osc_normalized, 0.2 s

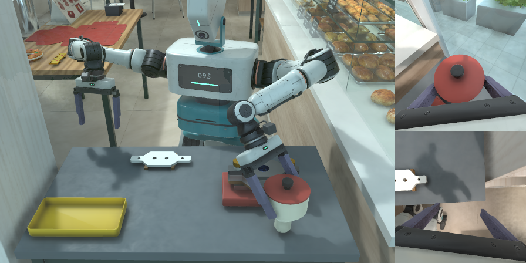R 343 -340 94, 14 1 -99, 8 -100 0, 128. L 598 355 105, 32 56 -77, 86 -50 0, 111. Base. Camera 1384 386 788, -81 -27 -52, -31 95 -3

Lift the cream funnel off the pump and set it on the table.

[0.000, 0.000, 0.000, 0.000, 0.000, 0.000, -1.00, 0.004, -0.003, -0.042, 0.000, 0.000, 0.000, -1.00, 0.000, 0.000, 0.000]
